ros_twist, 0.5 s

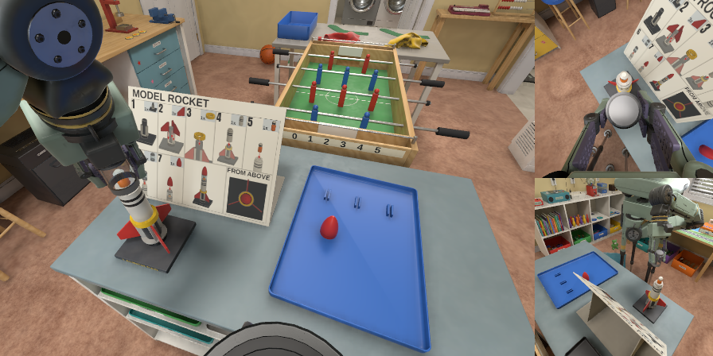R 496 249 294, 32 30 -90, 68 -73 0, 41. Base. Head 3 45. Camera 237 5 550, 70 4 -71, 6 -100 0

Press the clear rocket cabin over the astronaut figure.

twist: {linear: {x: 0.087, y: 0.079, z: -0.009}, angular: {x: 0.01, y: -0.01, z: -0.01}}
gripper: {position: 0.030}
cmd_vel: {linear: {x: 0.000, y: 0.000}, angular: {z: 0.000}}
head: {pan: 0.00, tilt: 0.00}
